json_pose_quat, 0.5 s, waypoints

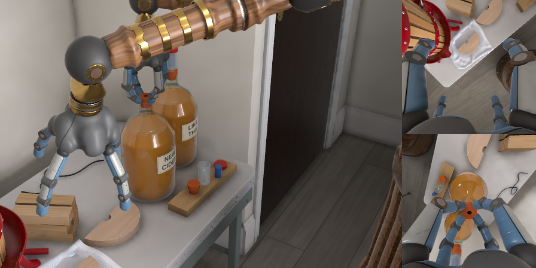R 533 -597 333, 4 0 -100, 59 -81 3, 30, tips 0 -24 178, 25 0 178, 0 26 177, -25 0 177. L 643 -90 418, 17 -17 -97, -55 -84 5, 195, tips 0 110 179, 110 0 179, 0 -110 179, -110 0 179. Camera 456 842 1084, -5 -85 -52, -100 5 1
{"right": {"position": [0.533, -0.597, 0.333], "rotation": [0.008, 0.950, 0.311, 0.017], "gripper": 0.030, "thumb": [0.000, -0.024, 0.178], "index": [0.025, 0.000, 0.178], "middle": [0.000, 0.026, 0.177], "ring": [-0.025, 0.000, 0.177]}, "left": {"position": [0.643, -0.090, 0.418], "rotation": [0.056, 0.952, -0.282, 0.107], "gripper": 0.195, "thumb": [0.000, 0.110, 0.179], "index": [0.110, 0.000, 0.179], "middle": [0.000, -0.110, 0.179], "ring": [-0.110, 0.000, 0.179]}}

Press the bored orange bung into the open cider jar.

{"right": {"position": [0.532, -0.597, 0.327], "rotation": [0.006, 0.950, 0.311, 0.014], "gripper": 0.015, "thumb": [0.000, 0.003, 0.160], "index": [-0.016, 0.000, 0.150], "middle": [0.000, -0.012, 0.151], "ring": [0.013, 0.000, 0.151]}, "left": {"position": [0.645, -0.092, 0.417]}}
